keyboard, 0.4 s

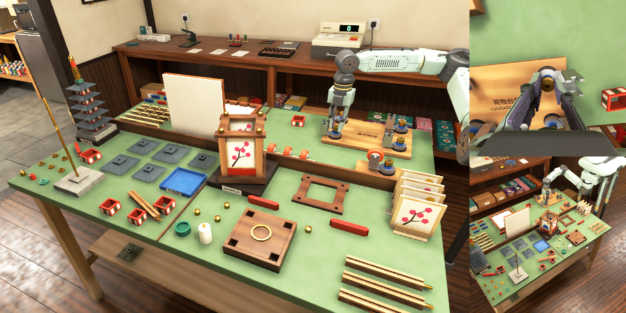R 370 568 1030, -1 100 -1, -84 0 55, 23. Base. Camera 642, -3 56 83, 100 5 0

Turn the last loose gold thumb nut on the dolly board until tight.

> r1 e51 x5
